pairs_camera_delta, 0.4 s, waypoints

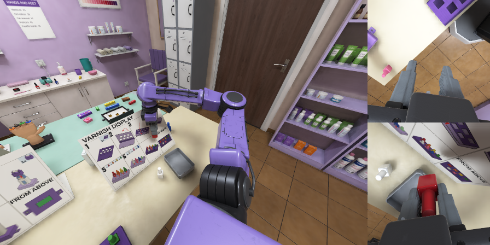R -149 39 655, 0 77 64, -13 -63 77, 27. L -385 300 104, 0 78 63, 99 7 -9, 36. Base. Head -62 39. Camera 1460, 0 -78 -63

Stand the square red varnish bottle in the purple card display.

R: position x=-46 y=+80 z=-78 rotation rx=-0.5 ry=+8.0 rz=+6.9 grip=-9 | L: position x=+0 y=+0 z=+0 | base forward=+0 left=+0 turn_left=+0.0
